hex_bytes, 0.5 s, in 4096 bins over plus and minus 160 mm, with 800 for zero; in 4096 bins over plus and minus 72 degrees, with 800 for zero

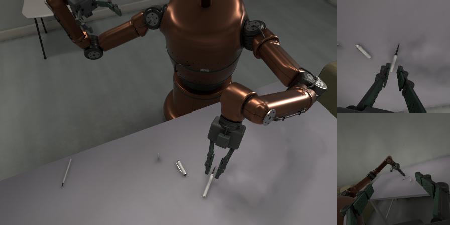R -242 514 876, 68 7 -73, -73 12 -67, 119. L 144 767 391, -17 93 -33, 90 0 -45, 22. Camera 1585, 0 77 64, 100 1 0

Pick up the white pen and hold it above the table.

7FB8017FE8047FF80196A7E87EE9B97EF7FD7E3D6B
